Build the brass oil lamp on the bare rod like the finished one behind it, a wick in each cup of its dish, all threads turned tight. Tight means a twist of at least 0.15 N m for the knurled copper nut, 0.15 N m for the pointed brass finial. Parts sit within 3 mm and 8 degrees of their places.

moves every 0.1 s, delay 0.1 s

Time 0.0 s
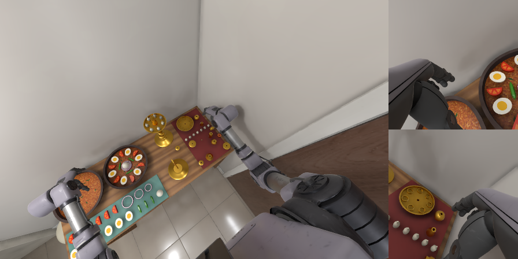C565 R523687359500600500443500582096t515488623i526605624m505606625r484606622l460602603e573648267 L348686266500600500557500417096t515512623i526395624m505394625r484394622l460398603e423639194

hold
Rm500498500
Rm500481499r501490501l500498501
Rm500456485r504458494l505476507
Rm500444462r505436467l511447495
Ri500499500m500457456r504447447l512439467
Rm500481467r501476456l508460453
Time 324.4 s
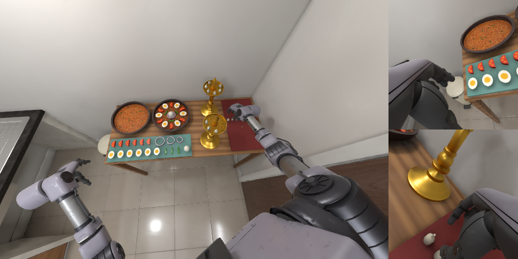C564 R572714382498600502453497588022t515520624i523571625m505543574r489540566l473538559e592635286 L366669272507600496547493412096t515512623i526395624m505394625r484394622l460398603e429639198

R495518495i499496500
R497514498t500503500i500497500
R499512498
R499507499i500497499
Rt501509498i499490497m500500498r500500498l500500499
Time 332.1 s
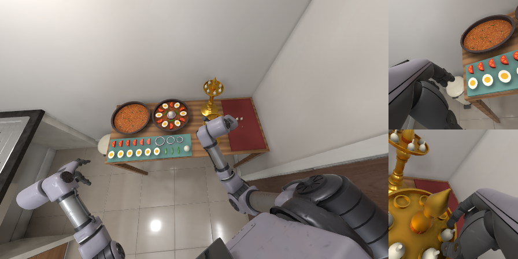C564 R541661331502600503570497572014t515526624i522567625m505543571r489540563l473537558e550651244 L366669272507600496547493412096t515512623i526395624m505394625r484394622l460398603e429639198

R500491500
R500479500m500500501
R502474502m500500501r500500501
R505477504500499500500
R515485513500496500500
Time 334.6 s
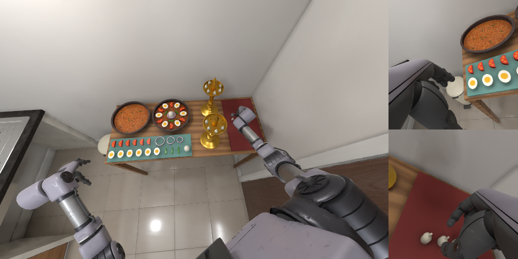C564 R584712379500600503529497596015t515526624i522567625m505543574r489540566l473537559e590641277 L366669272507600496547493412096t515512623i526395624m505394625r484394622l460398603e429639198

R487516501t500503499i500497499
R486518501t500508498i499493498m500500498r500500498l500500498
R491518500t500501500i500499500m500501500r500500499l500500501
R496516500t500504500i500497500m500500499l500500499
R497512500t500496501i500504501m500500501r500500501l500500501
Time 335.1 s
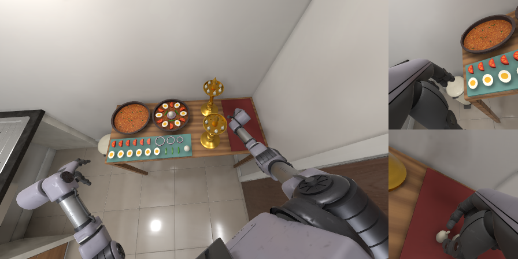C564 R579721380500600503529497596009t515530624i522564625m505544574r489540565l473537559e581642280 L366669272506600496547493412096t515512623i526395624m505394625r484394622l460398603e429639198

R499507500
hold
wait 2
Rt500502500
Rt500505500i500496500
hold
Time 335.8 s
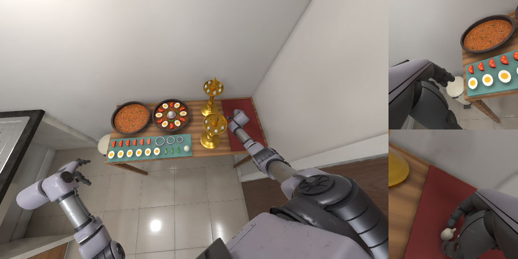C564 R579723380500600503529497596012t515528624i522566625m505544574r489540566l473537559e580642281 L366669272507600496547493412096t515512623i526395624m505394625r484394622l460398603e429639198

Rt500504500
Rt500503500i500496500
Rt500503500i500496500
Rt500499500i500500501
Rt501504499i500497499m500500499
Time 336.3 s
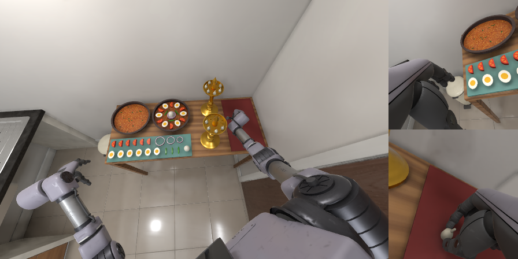C564 R579723380500600503529497596006t515532625i522562626m505544574r489540566l473537559e580642281 L366669272507600496547493412096t515512623i526395624m505394625r484394622l460398603e429639198

R500500500t501508497i499493497m500500497r500500497l500500498
Rt501511497i499490496
R500498500m500500497r500500497l500500497
R500488501500499500500t501510497i499490496m500500497r500500497
R501475501500496500500t502510497i499490497m500500497r500500497l500500498
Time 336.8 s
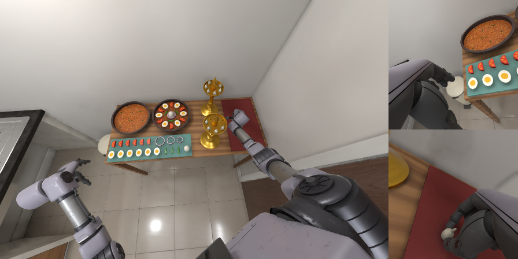C564 R579721380500600503528497596003t514534624i522561625m505544570r489540562l473537556e581642280 L366669272506600496547493412096t515512623i526395624m505394625r484394622l460398603e429639198

R503459501500492500500m500500497l500500498
R503448498500490500500t503510497m500500497r500501497l500500498
R495442493499491500500
R486440487499493500500m500500497r500501497l500501498
R479441482499494500500
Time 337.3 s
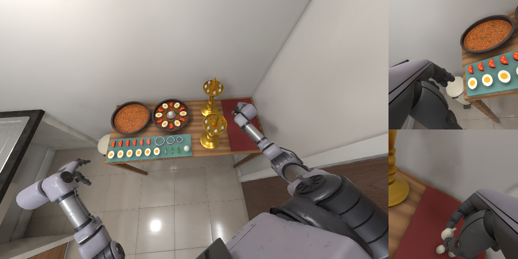C564 R578697378500600503515497599003t514534624i522561625m505544566r488541558l473537554e597639275 L366669272507600496547493412096t515512623i526395624m505394625r484394622l460398603e429639198

R475443478499495501500
R471447475499495501500m500501498r500501499l500501498
R469450473500494500500
R467454470499494500500
R465456466499493500500
